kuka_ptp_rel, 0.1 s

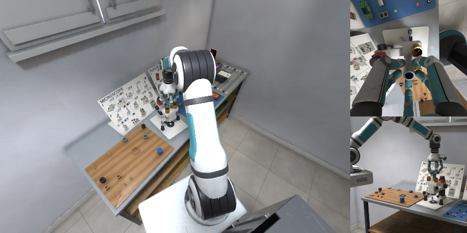R joints 15 36 85 1 58 -149, 648 -151 256, 0 1 -100, -69 73 1, 32, tips 0 -24 146, 23 -8 146, 14 19 146, -14 19 146, -23 -8 146. Torso joints 721. Base. Camera 12 148 904, 58 -31 -75, -48 -88 0

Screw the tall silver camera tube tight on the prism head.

PTP_REL {A1 0.01, A2 0.01, A3 -0.01, A4 -0.01, A5 0.04, A6 0.17}
GRIP(28.6)
SET_thumb({thumb_x 0.0, thumb_y 2.1, thumb_z 0.0})
SET_index({index_x -2.0, index_y 1.1, index_z -0.1})
SET_middle({middle_x -1.8, middle_y -1.8, middle_z -0.1})
SET_ring({ring_x 1.7, ring_y -2.4, ring_z 0.2})
SET_little({little_x 1.9, little_y 1.4, little_z -0.3})
